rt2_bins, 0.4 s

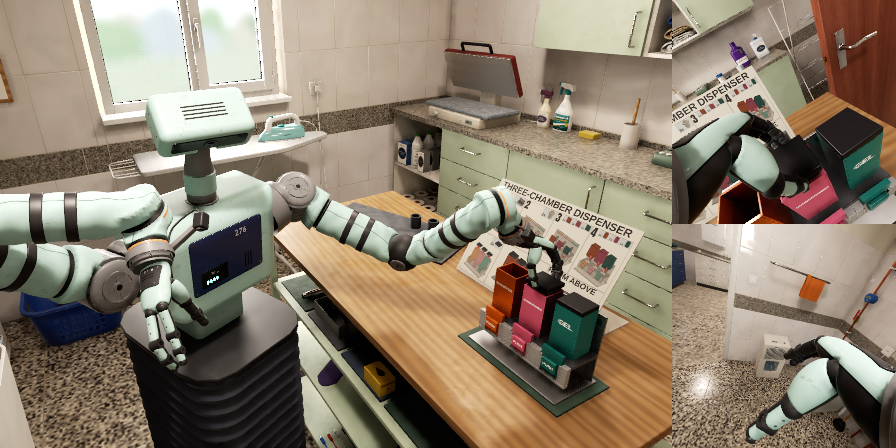R 350 -261 339, 43 20 -88, 59 -80 11, 81, tips 13 -10 103, 18 89 104, 3 90 105. L 631 395 211, 31 -13 -94, -39 -92 -1, 45, tips 12 -11 105, 17 -69 105, 3 -69 105. Base. Camera 853 -536 760, -59 69 -43, 77 64 -3

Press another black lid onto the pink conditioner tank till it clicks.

0 128 128 128 128 128 128 0 128 128 128 128 128 128 128 128 128 128 128 122 128 128 128 159 128 128 128 128 128 128 128 128 128 128 128 128
